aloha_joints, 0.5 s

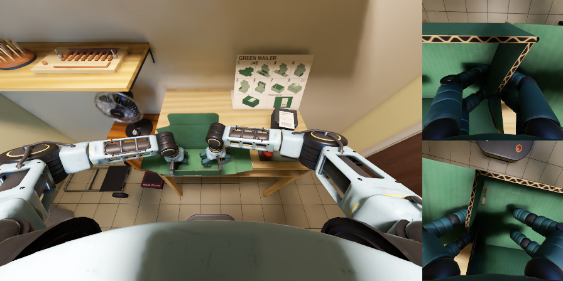R joints 59 18 -93 89 61 -78 -29, 402 -19 889, 0 0 -100, -23 97 0, 52, tips 19 -34 117, 19 34 117, -19 34 117, -19 -34 117. L joints 56 46 -94 108 48 -69 -18, 410 160 881, 17 0 -99, -1 100 0, 0, tips 20 4 130, 19 -11 130, -19 -7 128, -19 8 129. Torso joints 838. Base. Head 0 58. Camera 119 1 1524, 53 0 -85, 0 -100 0
[0.980, 0.804, -1.635, 1.884, 0.838, -1.197, -0.315, 0.00, 0.020, 0.004, 0.130, 0.019, -0.011, 0.130, -0.019, -0.007, 0.128, -0.019, 0.008, 0.129, 1.032, 0.320, -1.619, 1.552, 1.056, -1.362, -0.498, 0.47, 0.019, -0.034, 0.117, 0.019, 0.034, 0.117, -0.019, 0.034, 0.117, -0.019, -0.034, 0.117, 0.838, 0.000, 0.000, 0.000, 0.001, 1.011]

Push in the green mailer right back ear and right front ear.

[0.965, 0.795, -1.642, 1.862, 0.823, -1.173, -0.310, 0.00, 0.022, -0.002, 0.129, 0.019, 0.001, 0.124, -0.019, 0.002, 0.124, -0.019, -0.002, 0.124, 1.071, 0.300, -1.622, 1.572, 1.081, -1.386, -0.468, 0.47, 0.019, -0.035, 0.118, 0.019, 0.035, 0.118, -0.019, 0.034, 0.117, -0.019, -0.035, 0.117, 0.837, 0.000, 0.000, 0.000, 0.001, 1.011]
